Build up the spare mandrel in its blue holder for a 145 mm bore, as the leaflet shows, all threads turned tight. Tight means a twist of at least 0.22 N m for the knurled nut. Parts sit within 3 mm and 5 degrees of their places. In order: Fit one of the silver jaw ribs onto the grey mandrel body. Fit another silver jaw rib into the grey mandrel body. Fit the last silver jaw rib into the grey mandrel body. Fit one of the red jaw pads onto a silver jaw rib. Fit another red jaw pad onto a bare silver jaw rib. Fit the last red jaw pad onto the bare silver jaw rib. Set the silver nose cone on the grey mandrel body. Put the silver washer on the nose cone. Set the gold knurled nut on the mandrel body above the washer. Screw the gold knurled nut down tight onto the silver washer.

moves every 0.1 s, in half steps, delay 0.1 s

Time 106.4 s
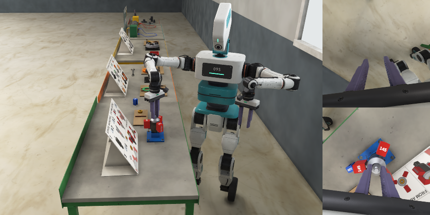C525 R490713662500600500429500429023e481643737 L623714638500600500424500565043e693655665

hold
R500498500
R500488500
R500474500
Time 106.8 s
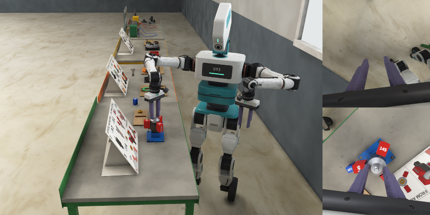C525 R490713663500600501429501429039e481643737 L623714638500600500424500565043e693655665

R498452508
R493440520500496500527
R479462554500476500500
R470498587500454500500
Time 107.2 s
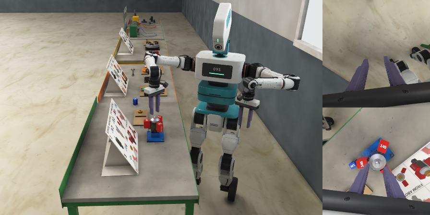C525 R489704665500600500430500429039e481639739 L623714638499600500424500565043e693655665

R464522601500440500500
R464530601502430499500
R465532600502424499500
R465532599502420499500e481530599
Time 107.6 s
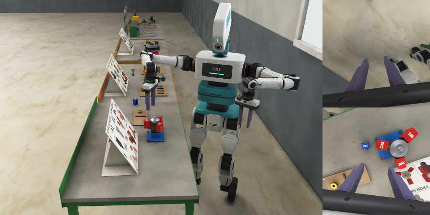C525 R482706685500600500467500406066e472644760 L623714638499600500424500565043e693655665

R465532599502418499500
R467532595502418499500
R467532595502420499500
R465530596500420500500
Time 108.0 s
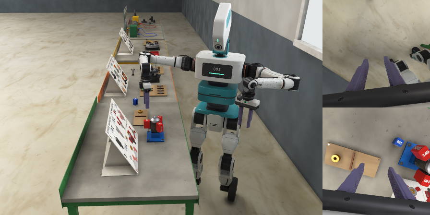C525 R474714707500600500528500404066e469652782 L623714638499600500424500565043e693655665

R465532599500420500500
R464532601503422501500
R464532601503430501500
R467536595500440500500e540546578
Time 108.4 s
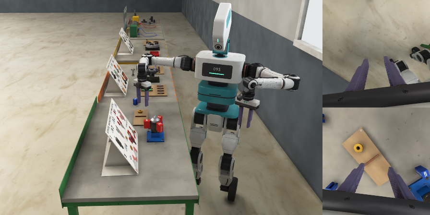C525 R466720729500600500577500437066e473662803 L623714638499600500424500565043e693655665

R475548572500460500500
R485558544500478500500
R493548522
R498530505
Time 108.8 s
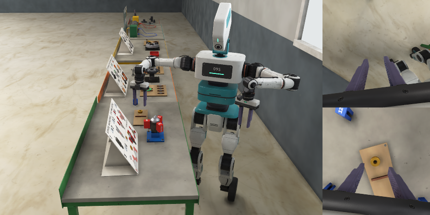C525 R461731745500600499594499465066e481669817 L623714638499600500424500565043e693655665

R500516500
hold
hold
hold
